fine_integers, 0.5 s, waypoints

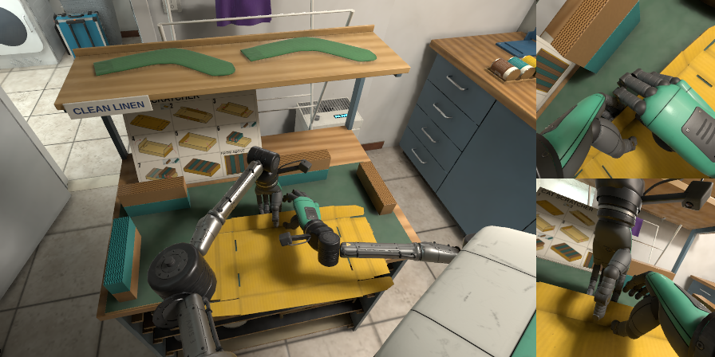R 570 32 907, 52 29 -80, 85 -20 49, 58, tips 17 11 125, 21 84 126, 4 84 125, -12 85 122, -28 87 109. L 547 70 913, -58 4 -82, -79 22 57, 43, tips 15 -21 124, 21 -81 126, 4 -78 127, -13 -75 122, -28 -75 109. Base. Camera 59 193 1643, 66 -13 -74, -19 -98 1
57041,3227,90722,21369,18964,9259,5798,1685,1134,12455,2135,8415,12570,410,8449,12533,-1240,8496,12166,-2752,8661,10936,54687,6982,91324,16233,-20660,-5594,4284,1513,-2142,12406,2116,-8073,12618,376,-7780,12672,-1271,-7547,12231,-2774,-7514,10920,0,0,0

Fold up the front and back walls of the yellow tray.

57386,3009,89997,20853,18272,9771,6297,1248,657,12461,2133,8390,12568,406,8464,12534,-1244,8499,12165,-2769,8658,10947,52917,6901,92323,16622,-21194,-4784,2679,1519,-2154,12407,2148,-5997,12238,403,-6555,12331,-1242,-7041,12131,-2758,-7421,10919,1,10,1
